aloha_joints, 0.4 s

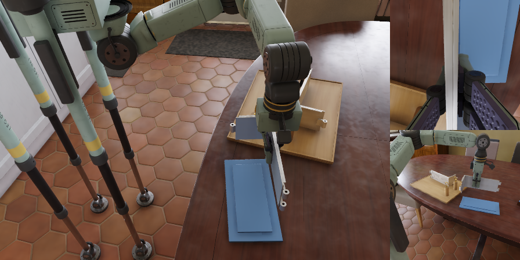R joints -7 109 89 98 71 89 6, 601 -349 880, 0 1 -100, -99 11 0, 2. Torso joints 593. Base. Camera 428 -818 1431, 0 72 -69, 100 -7 -7
[-0.129, 1.899, 1.562, 1.710, 1.247, 1.545, 0.102, 0.02, 0.593, 0.000, 0.000, 0.000]

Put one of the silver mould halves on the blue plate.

[-0.099, 1.841, 1.637, 1.734, 1.321, 1.469, 0.056, 0.00, 0.594, 0.000, 0.000, 0.000]
